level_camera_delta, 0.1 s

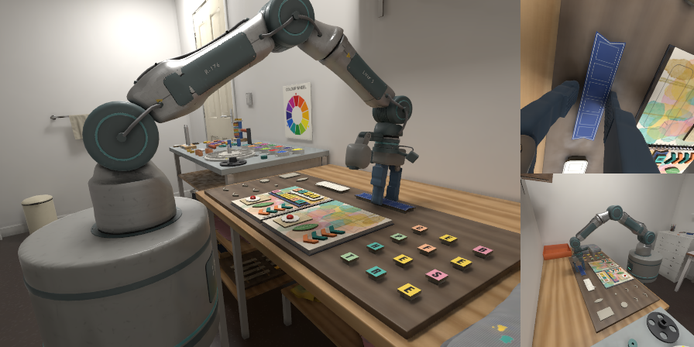R 313 286 792, -16 98 -9, -86 -19 -47, 46. Camera 319, -2 23 97, 100 7 0

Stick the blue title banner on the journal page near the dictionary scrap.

R500500500500500500489
